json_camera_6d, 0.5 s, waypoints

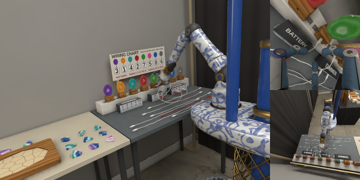R 222 -51 1599, -21 57 79, 61 -56 56, 42, tips 0 -29 133, 25 14 133, -25 15 133. Base. Camera 1347, -11 -96 -26
{"arm": {"position": [0.222, -0.051, 1.599], "rotation": [-0.767, -0.598, 0.232, 0.607, -0.559, 0.565], "gripper": 0.042, "thumb": [0.000, -0.029, 0.133], "index": [0.025, 0.014, 0.133], "middle": [-0.025, 0.015, 0.133]}, "base": [0.000, 0.000, 0.000]}

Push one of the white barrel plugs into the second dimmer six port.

{"arm": {"position": [0.339, -0.059, 1.577], "rotation": [-0.455, -0.689, 0.564, 0.880, -0.442, 0.170], "gripper": 0.041, "thumb": [0.000, -0.029, 0.133], "index": [0.024, 0.014, 0.133], "middle": [-0.025, 0.015, 0.133]}, "base": [0.000, 0.000, 0.000]}
